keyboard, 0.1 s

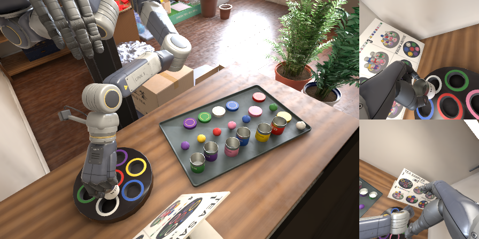R -175 155 363, 0 100 0, 49 0 -87, 96, tips 15 -12 123, 21 106 124, 4 106 125, -13 107 122, -28 104 102. L -237 516 262, 0 100 -2, 17 2 99, 27, tips 15 -17 124, 15 -72 125, 6 -45 63, -10 -42 56, -22 -42 51. Base. Camera 624, -5 73 69, 100 8 0

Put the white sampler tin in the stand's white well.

L> a5 f9 s6 x15
